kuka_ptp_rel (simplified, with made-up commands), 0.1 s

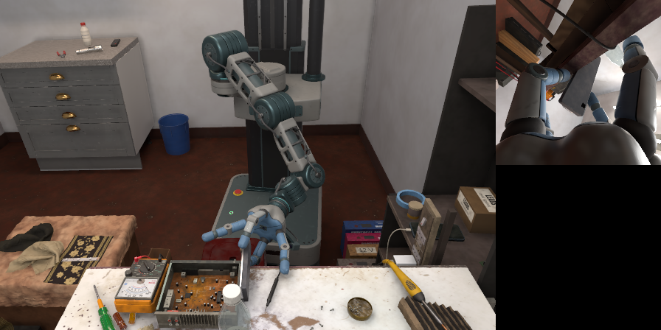R joints 43 -92 113 36 77 -17 56, 730 35 22, 94 -34 -2, 3 0 100, 46, tips 0 -33 156, 101 0 154, 0 32 156, -109 0 150. Torso joints 483. Camera 1348 179 652, -83 -17 -52, -17 98 -4

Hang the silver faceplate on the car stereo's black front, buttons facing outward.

GRIP(52.3)
SET_index({index_x 2.5, index_y 0.0, index_z -2.1})
SET_ring({ring_x -1.0, ring_y 0.0, ring_z -0.8})
